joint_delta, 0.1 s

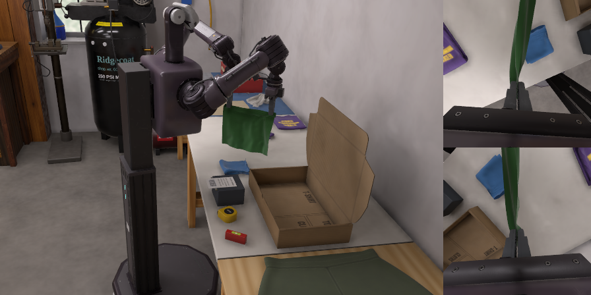R joints 128 14 -117 92 -72 36 32, 490 -45 282, 0 0 -100, 73 68 0, 2. L joints 136 34 -111 128 -71 33 135, 354 103 282, 0 0 -100, -74 -68 0, 2. Torso joints 738. Base. Camera -444 -1452 902, 40 81 -43, 90 -43 4

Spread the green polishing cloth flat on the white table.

R500500499500500499500499 L500500500500499501500498 B500500502
